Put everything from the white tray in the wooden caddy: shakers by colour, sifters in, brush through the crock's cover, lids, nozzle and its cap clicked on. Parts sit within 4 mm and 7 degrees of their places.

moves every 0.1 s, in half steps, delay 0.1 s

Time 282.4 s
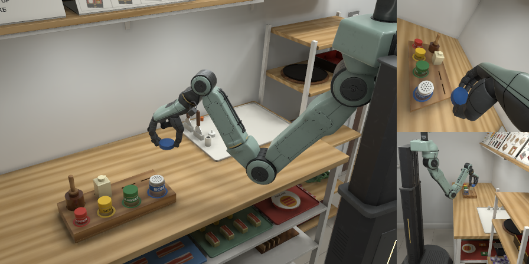C530 R470681542500600501403500523047t520521648i531588650m508588650r487551568e552689519

R471512415500490500500
R477516430498492501500
R486528457498494501500
R494538482
R498536497
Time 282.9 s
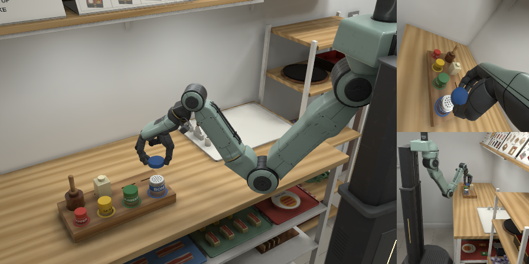C530 R463685521500600501401500515047t520521648i531588650m508588650r487551568e552690510

R500528500
R501516502
hold
R500502500
hold
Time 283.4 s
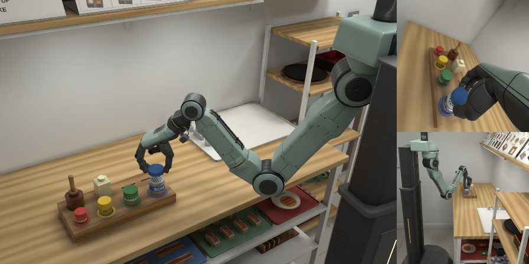C530 R463691521500600500401500515047t520521648i531588650m508588650r487551568e556692509

hold
hold
hold
R503512501
R503522501499500503500
R502524499
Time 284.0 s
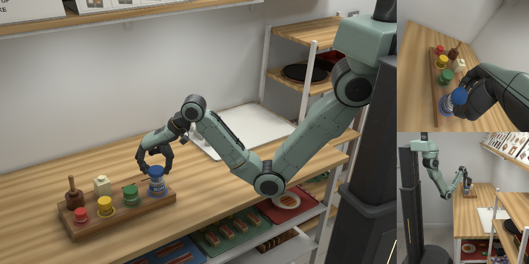C530 R463694521500600500401500515047t520521648i531588650m508588650r487551568e557693509

R502522499
R500522500
R500522500
R500520500
R500518500
